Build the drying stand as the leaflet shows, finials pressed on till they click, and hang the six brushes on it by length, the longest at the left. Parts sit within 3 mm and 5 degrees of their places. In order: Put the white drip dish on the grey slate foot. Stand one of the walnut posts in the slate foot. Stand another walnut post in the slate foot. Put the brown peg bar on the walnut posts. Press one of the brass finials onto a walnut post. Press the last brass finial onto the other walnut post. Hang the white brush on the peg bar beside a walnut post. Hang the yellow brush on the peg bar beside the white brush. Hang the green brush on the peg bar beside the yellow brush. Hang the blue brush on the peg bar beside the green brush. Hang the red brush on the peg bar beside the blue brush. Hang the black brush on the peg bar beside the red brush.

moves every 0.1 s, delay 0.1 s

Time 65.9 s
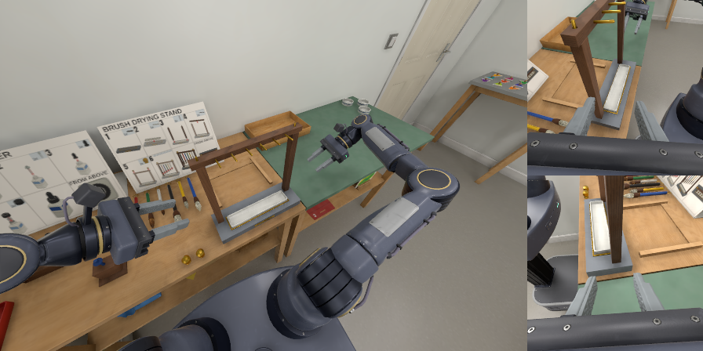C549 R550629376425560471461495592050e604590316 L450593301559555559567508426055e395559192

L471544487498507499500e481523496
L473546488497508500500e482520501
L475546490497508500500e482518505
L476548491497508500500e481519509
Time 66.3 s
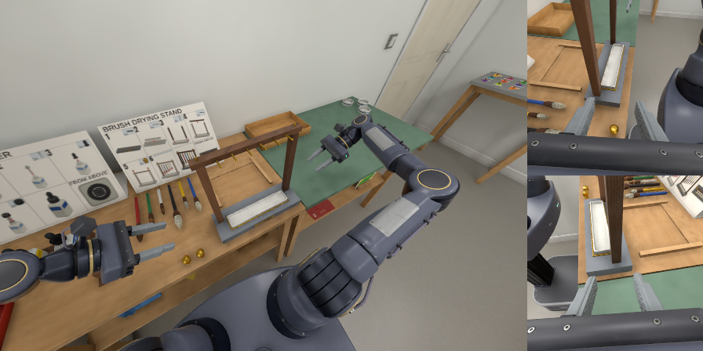C549 R550629376425560471461495592050e604590316 L440610296565555552559506419055e387570189

L478549493497508500500e479520512
L481550493497508500500e478523514
L486551494497507500500e478525515
L490549495498506500500
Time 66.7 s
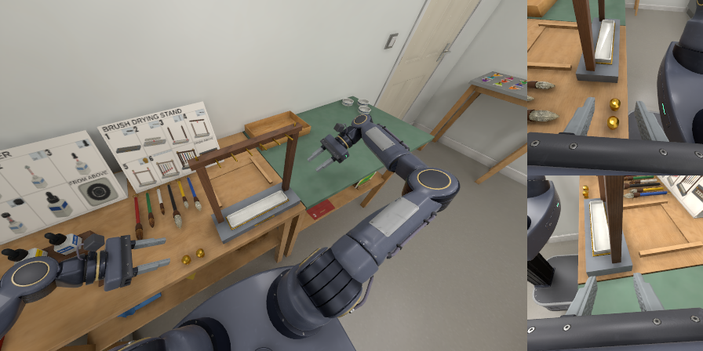C549 R550629376425560471461495592050e604590315 L431631293572556541549502413055e377579194

L496539496499504501500
L500527497
L501514498
hold
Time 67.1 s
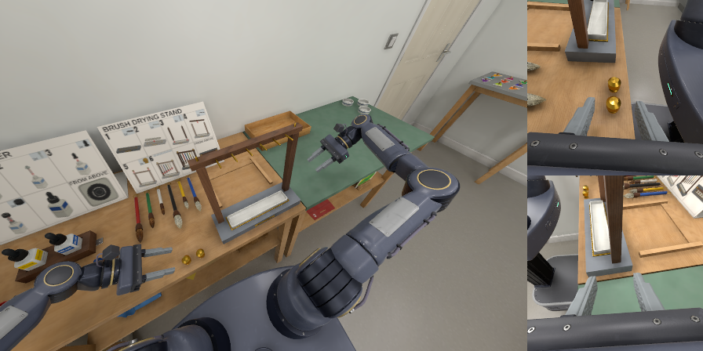C549 R550629376425560471461495592050e604590315 L429648292574557535543500410055e371589199

L500500499500500500500
hold
L501500499
L505504501
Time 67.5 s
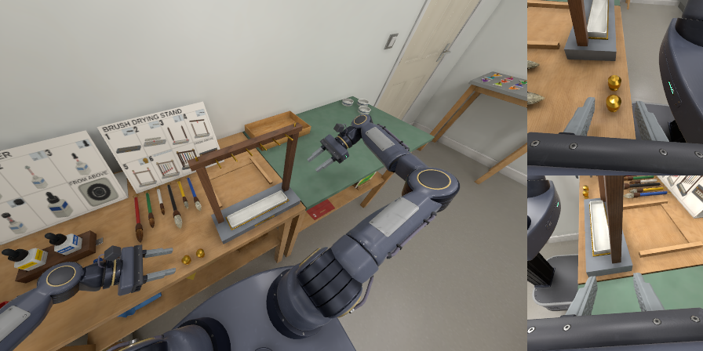C549 R550629376425560471461495592050e604590315 L429649292574557535543500410055e371589199

L509510504
L512514506
L513516506
R500499499 L512515505
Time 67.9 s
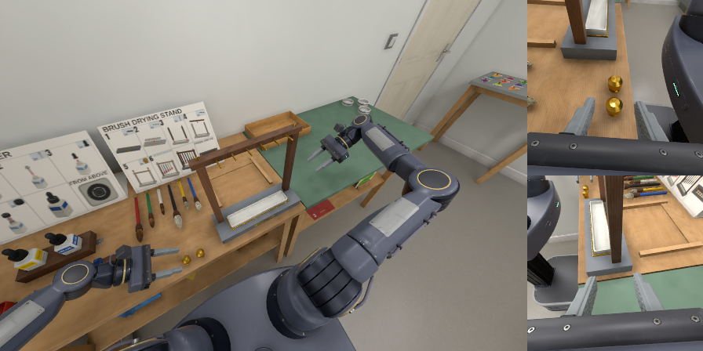C549 R550629376425560471461495592050e604590315 L432653294574557535543500410055e369591203

L510513504
L509511503
L508509502500500500500
L505506501
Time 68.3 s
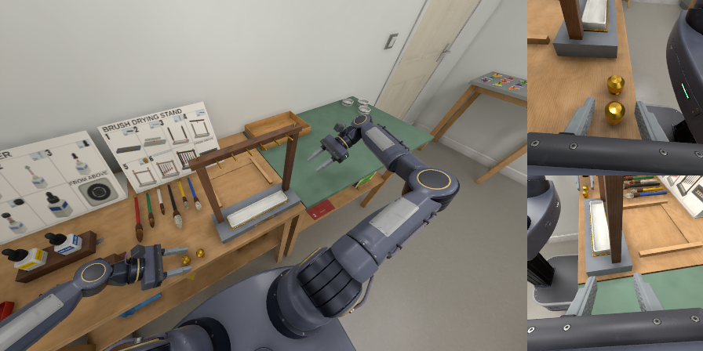C549 R550629376425560471461495592050e604590315 L437659296574557535543500410055e366594209

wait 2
L499499499500500500460
L499499499500500500460
L500500499500500500460
hold
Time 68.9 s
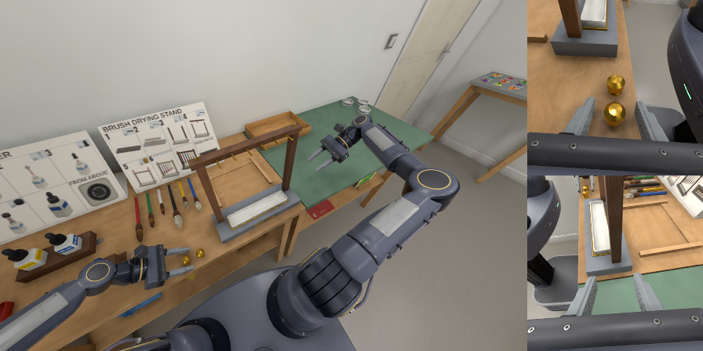C549 R550629376425560471461495592050e604590315 L438660296574557535543500410055e365595211

hold
L500499499500500500460
L500499499500500500469
hold
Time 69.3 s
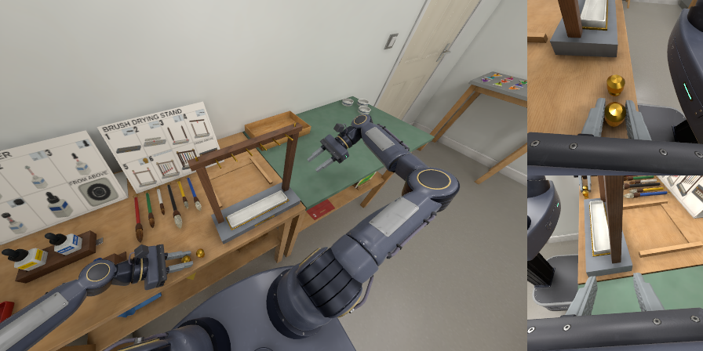C549 R550629376425560471461495592050e604590315 L438661296574557535543500410026e365595211

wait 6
L500500500
hold
hold
hold
L500489499500499500500
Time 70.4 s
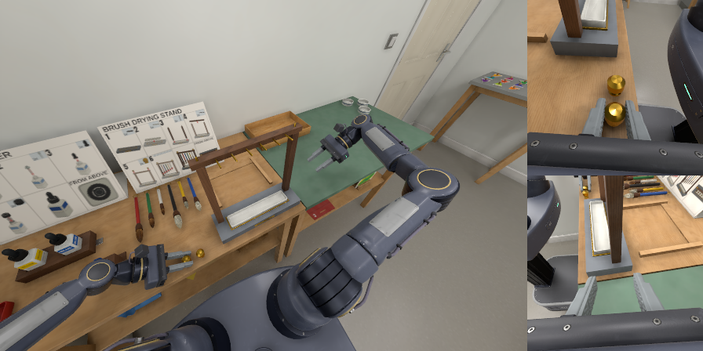C549 R550629376425560471461495592050e604590315 L438661297575557535543499410026e365595211

L500477499500498500500e506488490
L498463501498498499500
L496453503496497497500
L496448506496497497500
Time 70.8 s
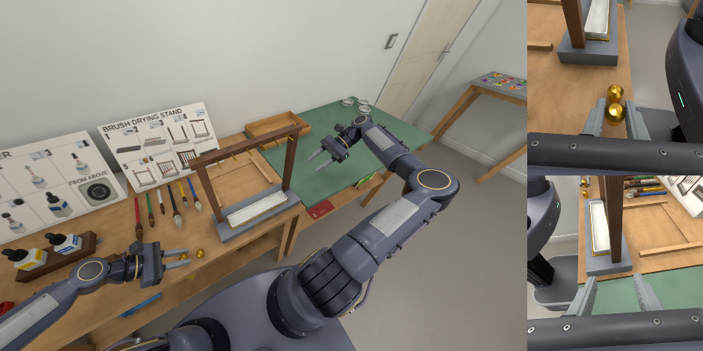C549 R550629376425560471460495592050e604590316 L438652297574557536545498411026e367589208

L497446507496498497500
L499445509497498497500e513476499
L501446511498498497500e512479501
L503447512499497498500e513478504
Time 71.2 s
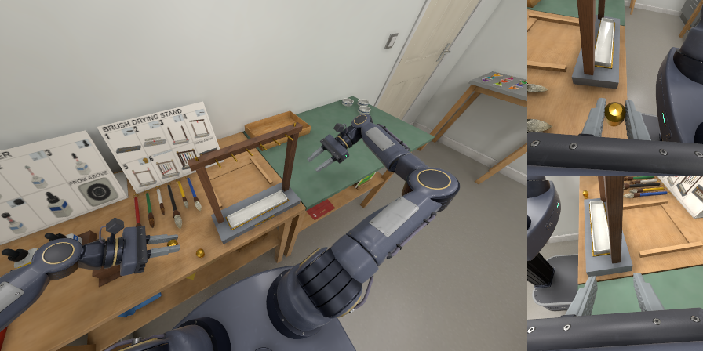C549 R550629376425560471461495592050e604590315 L436630300574557535548491413026e374577206

L504446514499496499500e514476504
L506448515501496500500e514477504
L508447516502495500500e516477505
L510448517503494501500e517477505
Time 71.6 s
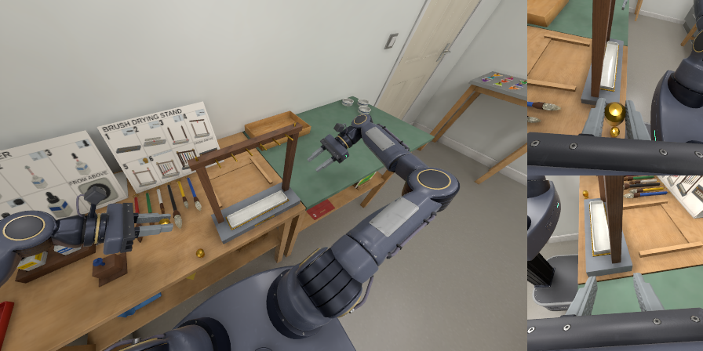C549 R550629376425560471461495592050e604590315 L438608306573557538552490415026e380566207

L512449517503493502500e519477506
L515450518504493502500
L517452519504493502500
L518455520504493502500
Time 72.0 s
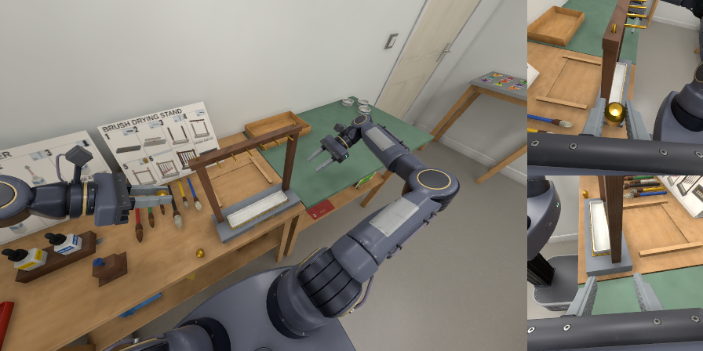C549 R550629376425560471461495592050e604590315 L443587314567557547560495420026e388556209

L520458519503492501500e525478510
L517468515502494501500
L512480510502496500500
L506489504
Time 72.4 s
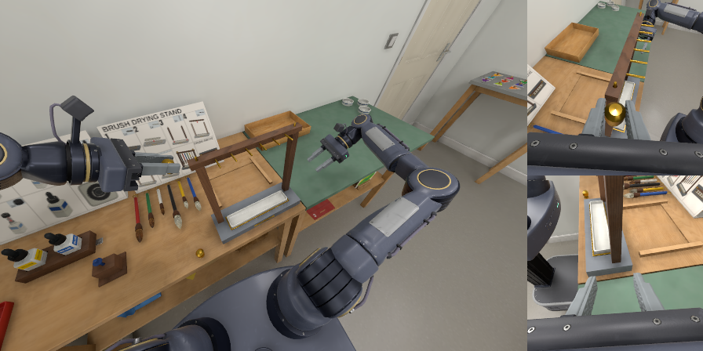C549 R550629376425560471461495592050e604590315 L451570322560557555568499427026e399546213

hold
L499499499
hold
hold
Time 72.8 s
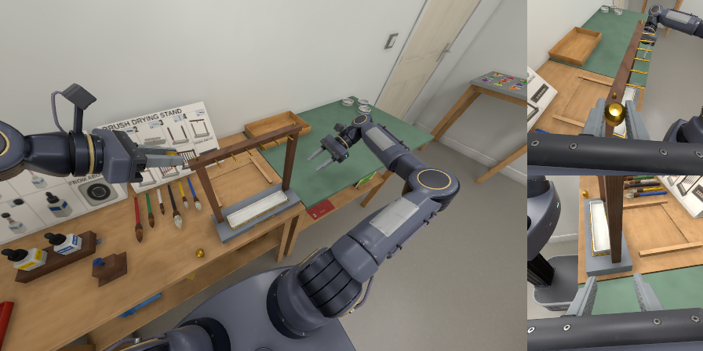C549 R550629376425560471461495592050e604590315 L453567323560556557569500428026e401545214

L505500503
L510501509
L515503513499500501500
L517503515
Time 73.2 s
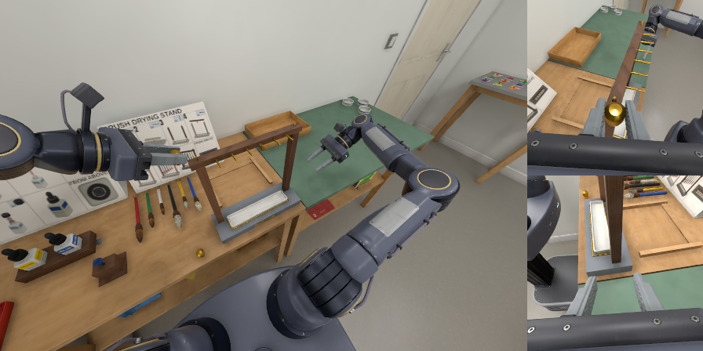C549 R550629376425560471461495592050e604590315 L455568326560556557569500428026e404543216

L515501513
L511500510
L505502505
L501503501
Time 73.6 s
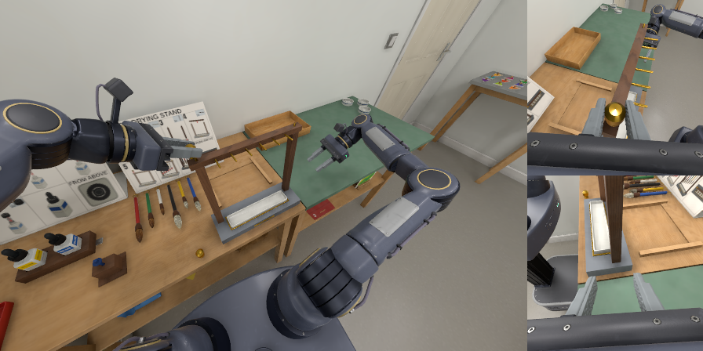C549 R550629376425560471461495592050e603590315 L461569331559558557569500428026e425534220

L498503498
L499503498
L500504498
L500504498
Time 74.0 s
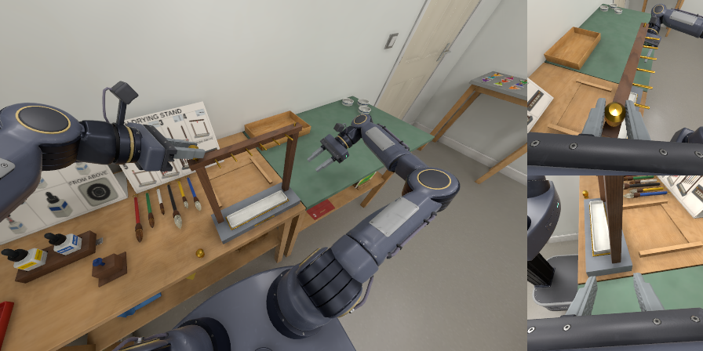C549 R550629376425560471461495592050e604590315 L461570332559557557569500428026e427533220

hold
L499501498
hold
hold
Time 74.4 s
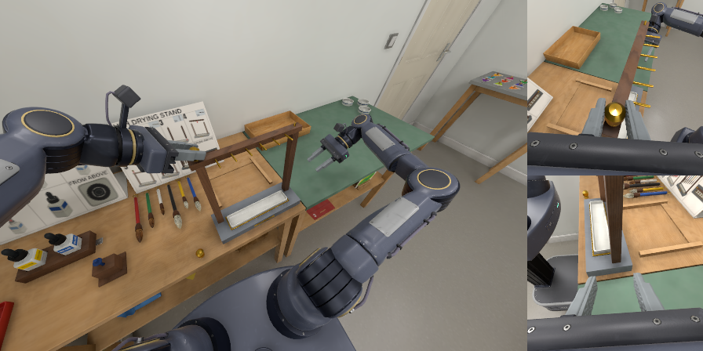C549 R550629376425560471461495592050e604590315 L462572332559558557569500428026e426533220

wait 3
L499498498
hold
L499499498
hold
hold
L499502498
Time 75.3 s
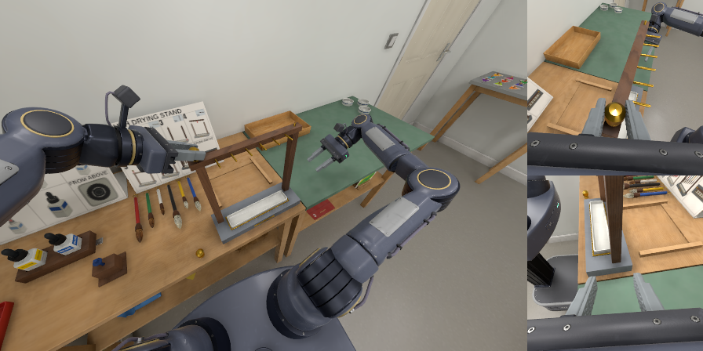C549 R550629376425560471461495592050e604590315 L461572332559558557569500428026e426533220

L499505498
L500506498
L500507498
L499509498
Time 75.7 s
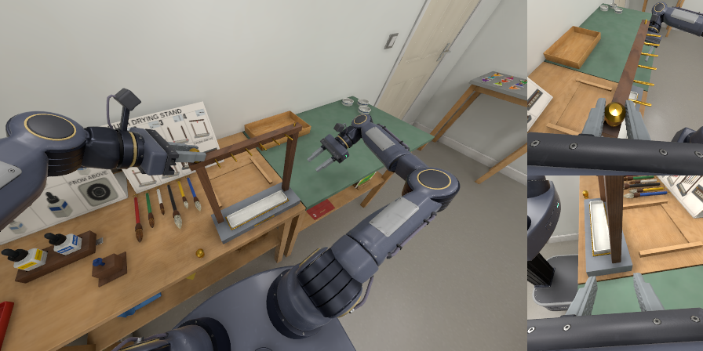C549 R550629376425560471461495592050e604590315 L461573332559557557569500428026e426534220

L499511498
hold
hold
hold
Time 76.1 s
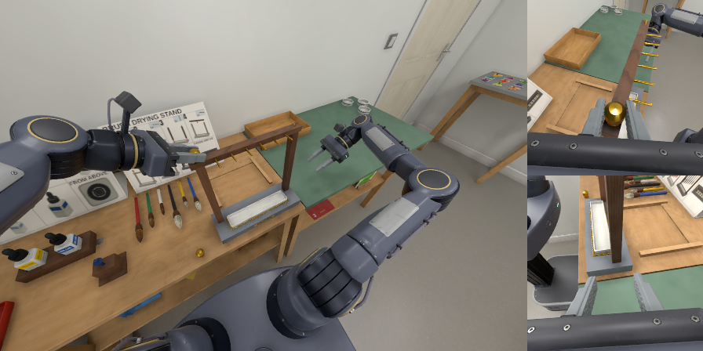C549 R550629376425560471461495592050e604590316 L461574332560556558569500428026e426534221

L499505497
L499502497
L500499498
L500496498
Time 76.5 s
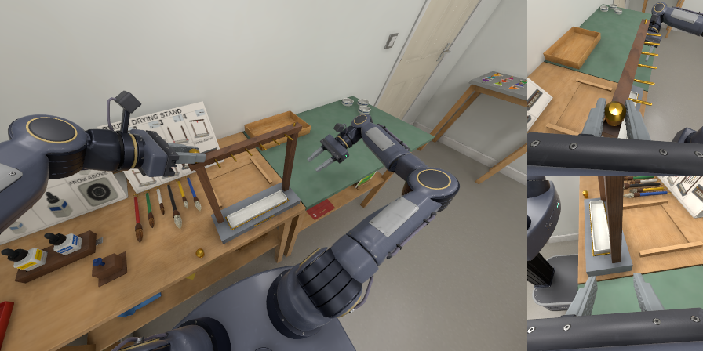C549 R550629376425560471461495592050e604590316 L461573332559557557569500428026e425534220

hold
hold
L499498498
hold
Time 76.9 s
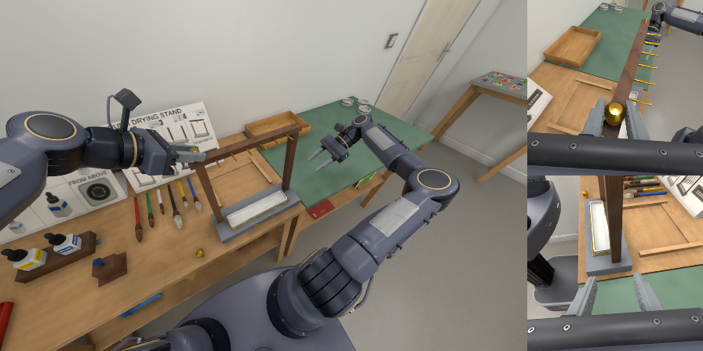C549 R550629376425560471461495592050e604590315 L461573332559557557569500428026e426534220

hold
L499500498
L499502498500500500526
hold
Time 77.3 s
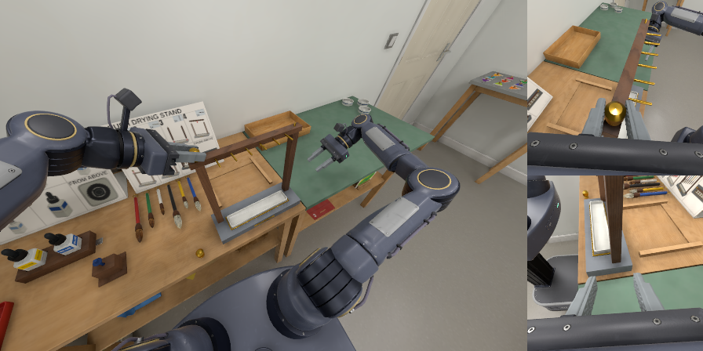C549 R550629376425560471461495592050e604590315 L461573332559557557569500428026e426534220

hold
hold
hold
hold
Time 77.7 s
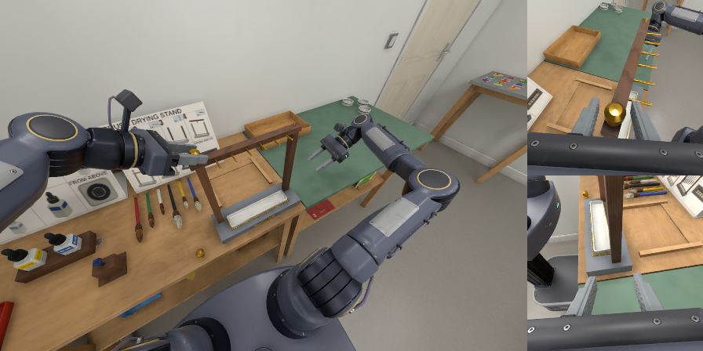C549 R550629376425560471461495592050e604590315 L461573332559557557569500428050e426534220

hold
hold
L494493492
L488488486e454515490
L485486484500502499500e453517492
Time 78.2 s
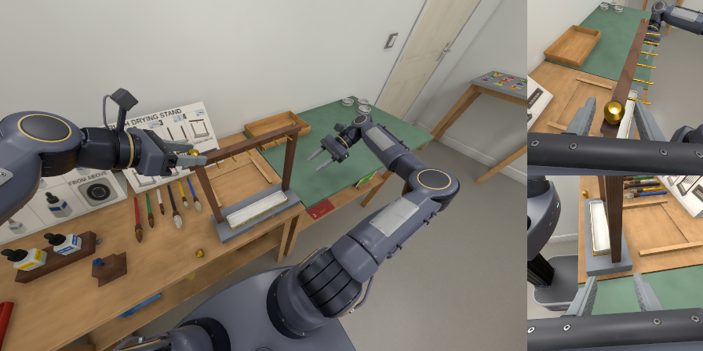C549 R550629376425560471461495592050e603590315 L460572331559558557569500428052e422534219

L484489486500504499503
L485500484499509498500
L480513482498511497500e480511499
L476527481497509497500
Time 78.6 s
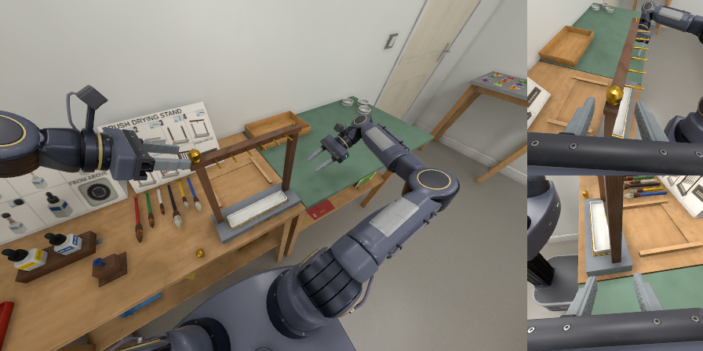C549 R550629376425560471461495592050e604590315 L453570324565557551563497422055e408540217

L475539481496506497500
L477546482497504497500
L482546484498503498500e477517495
L486548485498503499500e477518497
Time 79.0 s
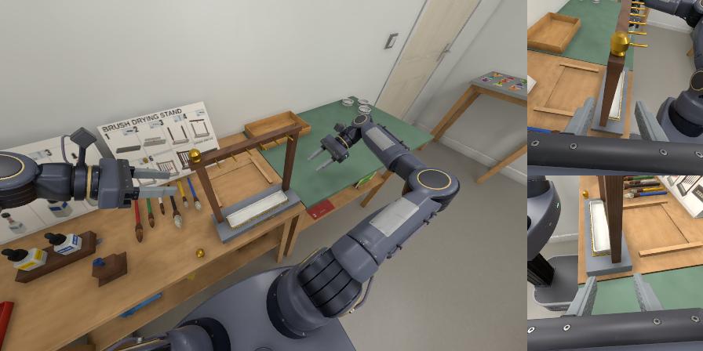C549 R550629376425560471461495592050e604590315 L444587318572555542556491417055e398547215

L489550485499504500500
L492551484501505500500
L495549484502506501500
L497550483503507502500
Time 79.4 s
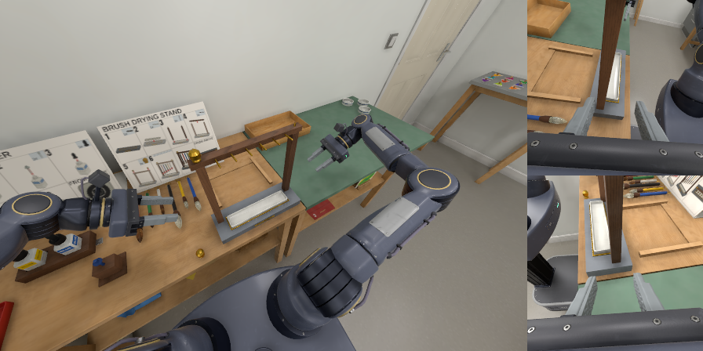C549 R550629376425560471461495592050e604590315 L440608311575555538550491414055e388555214

L499550483503508502500
L501551483503508502500
L501550483504508502500
L500548482503508502500e478532505
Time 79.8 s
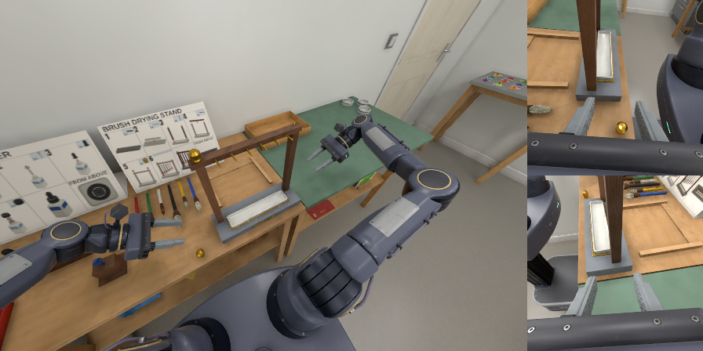C549 R550629376425560471461495592050e604590315 L440630305578555531540496408055e378566216

L499546482503508502500
L499536485501506501500
L498524490500503501500
L498511494500501501500
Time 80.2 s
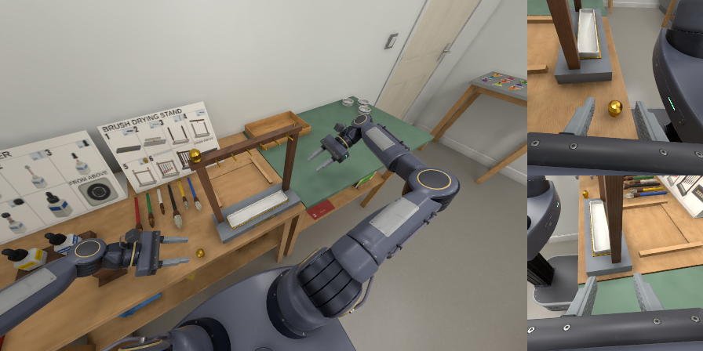C549 R550629376425560471461495592050e604590315 L440647299580555525531499405055e370579218

L499503497
hold
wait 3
L500500500
hold
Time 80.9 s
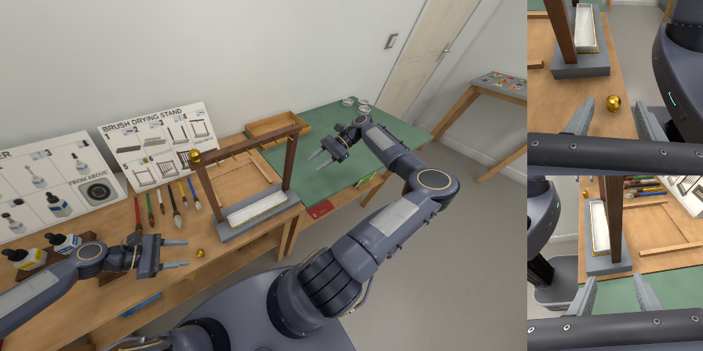C549 R550629376425560471461495592050e604590315 L439649298580555525530500405055e369580218

hold
hold
L505505501
L510511502
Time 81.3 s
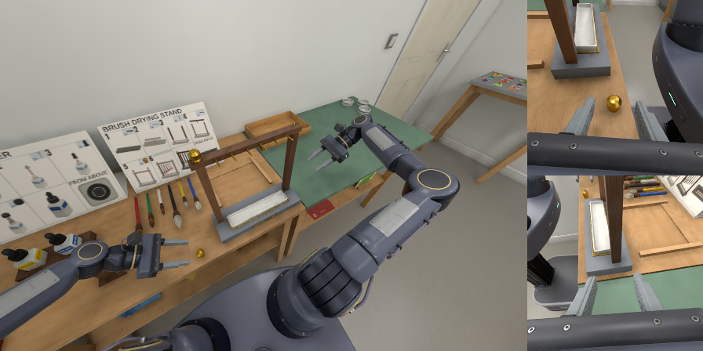C549 R550629376425560471461495592050e604590315 L439649298579555525530500405055e369580218

L513514503
L514515504
L513515504
L511513503
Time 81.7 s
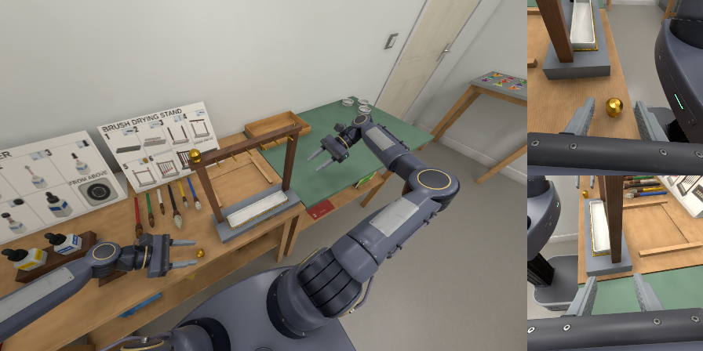C549 R550629376425560471461495592050e604590315 L444655300580555525530500405055e366584224

L510511501
L508509501
L505505500
hold
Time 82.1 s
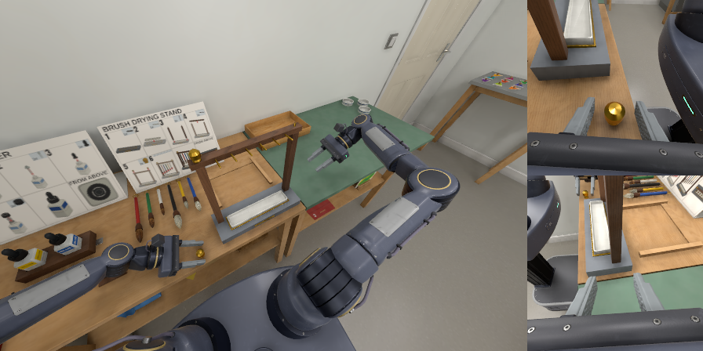C549 R550629376425560471461495592050e604590315 L449660301580555525530500405055e365588230

L500500499
L499500499501500500460
L500500499501500500460
L500500499500500500460
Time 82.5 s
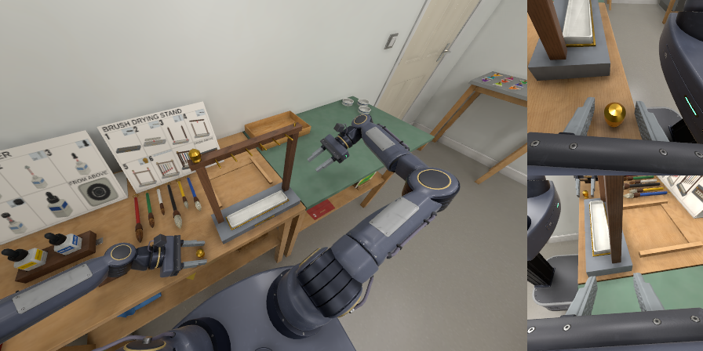C549 R550629376425560471461495592050e604590315 L449660301580555525530500405055e364588230

L500500499500500500460
L500499499500500500468
L500499499
hold
